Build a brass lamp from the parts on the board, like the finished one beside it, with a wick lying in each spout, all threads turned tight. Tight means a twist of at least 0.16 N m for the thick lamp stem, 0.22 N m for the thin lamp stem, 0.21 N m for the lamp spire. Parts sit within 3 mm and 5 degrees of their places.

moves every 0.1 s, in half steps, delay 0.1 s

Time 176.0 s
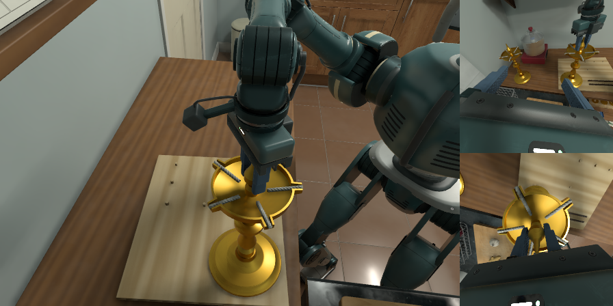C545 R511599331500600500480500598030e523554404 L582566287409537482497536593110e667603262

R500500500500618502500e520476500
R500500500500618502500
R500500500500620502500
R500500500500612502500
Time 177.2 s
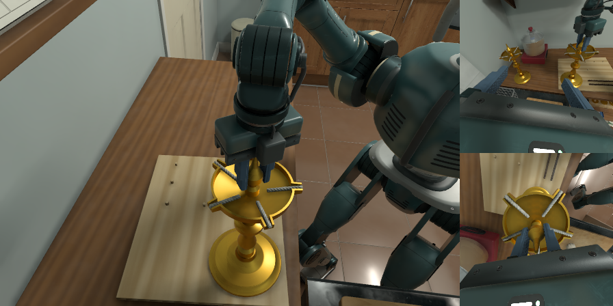C545 R512599330500600500591500542029e528548403 L582566287409537482497536593110e667603263

R500500502500576502500
R500498500500564502500
R500500500500534500500
hold
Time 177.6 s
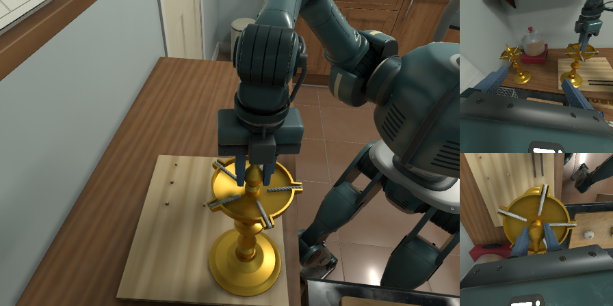C545 R512599331500600500600500503029e531546403 L582566287409537482497536593110e667603263

R500500500500504500500
hold
hold
R500500500500502500514
hold
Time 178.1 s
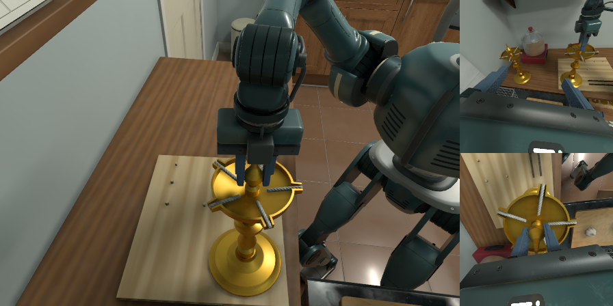C545 R512599331500600500600500502031e531546403 L582566287409537482497536593110e667603263

hold
hold
hold
hold
R500500500500452500500e496504502
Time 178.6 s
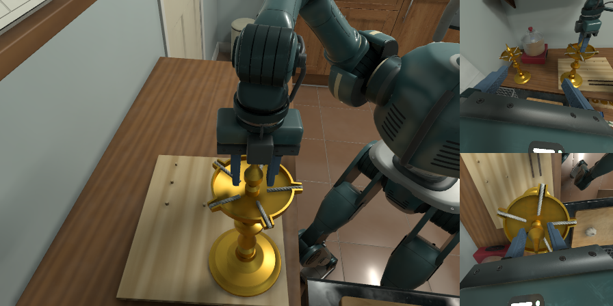C545 R511599331500600500600500501043e531546403 L582566287409537482497536593110e667603263

R500500500500402498500
R500500500500382498500
R498500500500390498500
R500500500500432500500
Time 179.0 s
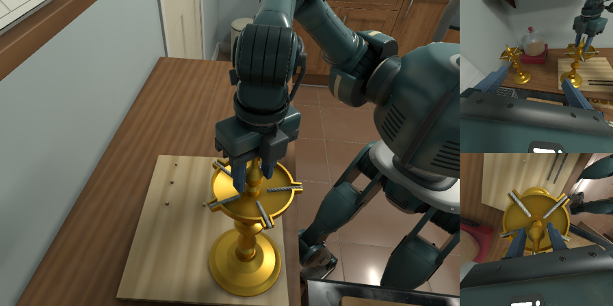C545 R511599331500600500572500570043e527550403 L582566287409537482497536593110e667603263

R500500500500474500500
hold
hold
R500500500500502500460
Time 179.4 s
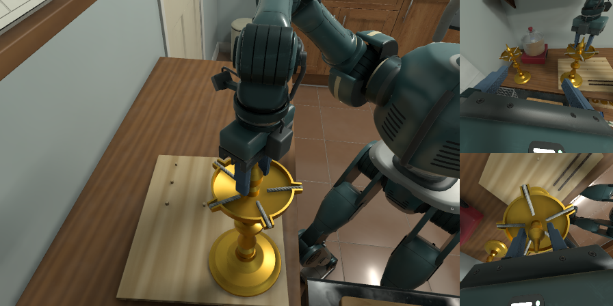C545 R511599331500600500563500577043e526551404 L582566287409537482497536593110e667603263

R500500500500500500460
R500500500500500500461
hold
R500500500500508500500
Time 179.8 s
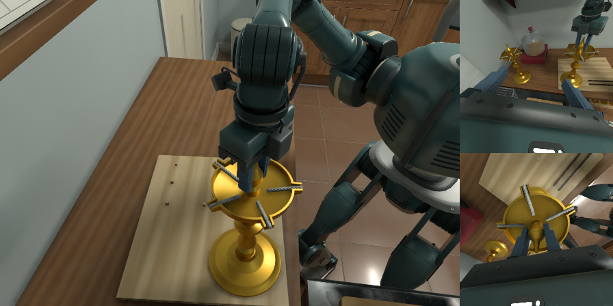C545 R511599331500600500563500577029e526551404 L582566287409537482497536593110e667603263

R500500500500546500500
R500500500500580500500
R500500500500568502500
R500500500500534502500
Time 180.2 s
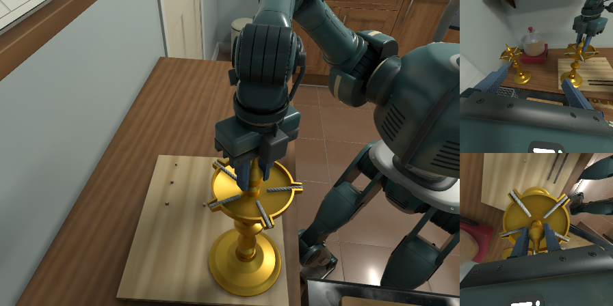C545 R511599331500600500588500547030e528549403 L582566287409537482497536593110e667603263

R500500500500514500500
hold
hold
R500500500500540500500e514488496
